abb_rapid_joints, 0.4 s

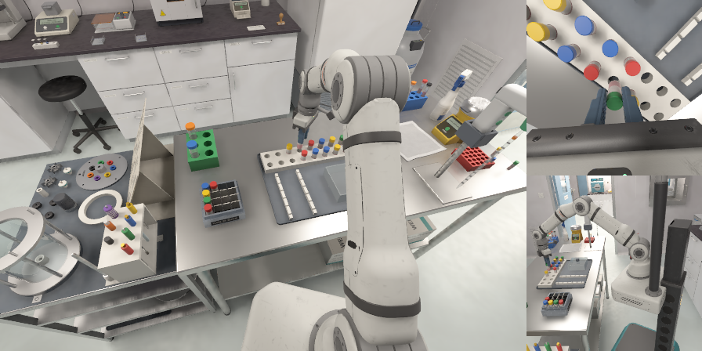R joints -16 46 77 0 57 -56, 683 174 96, 0 0 -100, -95 32 0, 21. Torso joints 554. Base. Head 13 51. Camera -1 167 700, 61 14 -78, 23 -97 0
MoveAbsJ [-15.7,46.5,76.9,0.0,56.5,-55.7], vmax, fine, tool0;
g_MoveTo 21.2;
Set_torso [553.9];
Set_base [0.0,0.0,0.0];
Set_head [13.0,51.0];

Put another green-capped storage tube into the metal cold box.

MoveAbsJ [-21.7,38.3,86.0,0.0,55.5,-49.9], vmax, fine, tool0;
g_MoveTo 15.9;
Set_base [0.2,0.0,0.0];
